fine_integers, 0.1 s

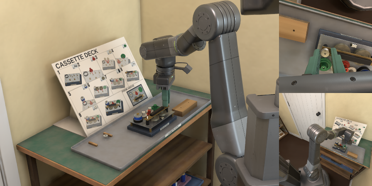R 492 163 883, 0 -1 -100, -93 37 -1, 21. Base. Camera -882 353 1531, 91 -6 -40, -8 -100 -4
49209,16276,88329,17570,-26030,117,2112,0,0,0

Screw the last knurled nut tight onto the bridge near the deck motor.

48825,17111,89973,18283,-25534,109,3112,-15,2,0
